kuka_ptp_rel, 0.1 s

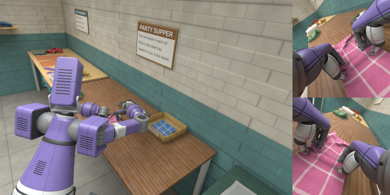R joints 109 39 -88 80 96 -45 -14, 612 -90 16, -6 9 -99, 64 77 3, 19, tips 15 23 125, 21 55 126, 4 60 125, -12 56 122. L joints 104 13 -87 98 35 -105 117, 540 -14 16, 9 -7 -99, -81 -59 -3, 28, tips 15 -13 124, 21 -54 125, 4 -57 125, -12 -55 122. Torso joints 341. Base. Camera -584 -596 937, 86 20 -46, 26 -96 7

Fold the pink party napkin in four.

R: GRIP(6.9)
R: SET_thumb({thumb_x 0.7, thumb_y 2.6, thumb_z -1.2})
R: SET_index({index_x 0.0, index_y -1.4, index_z -0.9})
R: SET_middle({middle_x 0.0, middle_y -1.4, middle_z -0.2})
R: SET_ring({ring_x 0.0, ring_y -1.6, ring_z 0.0})
L: GRIP(23.9)
L: SET_index({index_x 0.0, index_y 2.3, index_z 0.2})
L: SET_middle({middle_x 0.0, middle_y 2.1, middle_z 0.0})
L: SET_ring({ring_x 0.0, ring_y 1.9, ring_z 0.1})
